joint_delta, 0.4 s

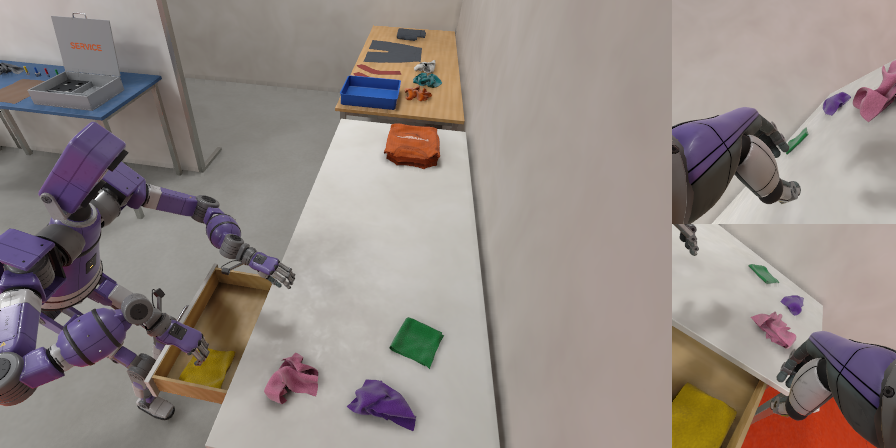R joints 106 63 -75 119 -125 75 -122, 529 -223 936, 1 0 -100, 100 0 1, 22, tips 15 28 124, 21 65 125, 4 66 125, -12 66 122. L joints 79 34 -57 96 1 -45 47, 687 98 906, 62 0 -79, -75 31 -59, 44, tips 15 -18 124, 21 -76 125, 4 -76 125, -12 -77 121. Torso joints 373. Base. Camera 1031 -733 1956, -15 74 -66, 98 21 2

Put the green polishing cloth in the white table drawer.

R499499500497501499498501t500500500m500500500r500499500 L501499499497500500499499t500500500i500500500m500500500r500500500 B582511428
